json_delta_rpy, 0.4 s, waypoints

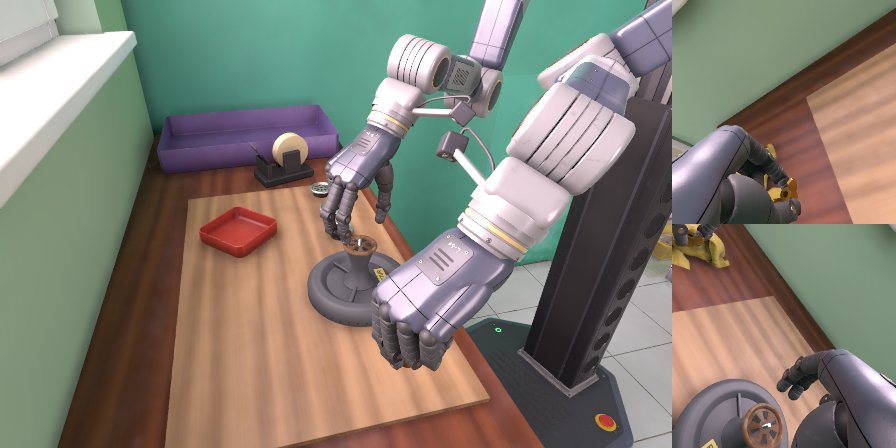R 555 -18 137, 0 0 -100, 98 19 0, 60, tips 15 10 125, 24 84 125, 6 84 125, -10 40 66, -21 39 60. L 644 216 146, 0 0 -100, -100 8 0, 0, tips 15 -37 124, 16 -59 125, 7 -45 63, -10 -42 56, -22 -42 51. Base. Camera 841 435 477, -40 -74 -54, -88 48 -1

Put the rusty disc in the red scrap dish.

{"right": {"position": {"x": 0.6, "y": -1.8, "z": -0.7}, "thumb": {"thumb_x": 0.1, "thumb_y": 0.0, "thumb_z": 0.0}, "index": {"index_x": 0.0, "index_y": 0.2, "index_z": 0.0}, "middle": {"middle_x": 0.0, "middle_y": -0.7, "middle_z": 0.0}, "ring": {"ring_x": -0.1, "ring_y": 0.1, "ring_z": 0.7}, "little": {"little_x": 0.6, "little_y": 0.0, "little_z": -0.6}}, "left": {"position": {"x": 0.8, "y": -1.1, "z": 0.1}, "rotation": {"roll": 0.1, "pitch": 0.0, "yaw": 0.0}, "thumb": {"thumb_x": 1.3, "thumb_y": -14.6, "thumb_z": -4.8}, "index": {"index_x": 2.2, "index_y": 13.1, "index_z": -4.8}, "middle": {"middle_x": 0.0, "middle_y": 0.0, "middle_z": -0.2}, "ring": {"ring_x": -0.1, "ring_y": -0.3, "ring_z": -0.1}, "little": {"little_x": 0.8, "little_y": 0.9, "little_z": 0.5}}, "base": {"forward": 0.1, "left": 0.0, "turn_left": 0.0}}
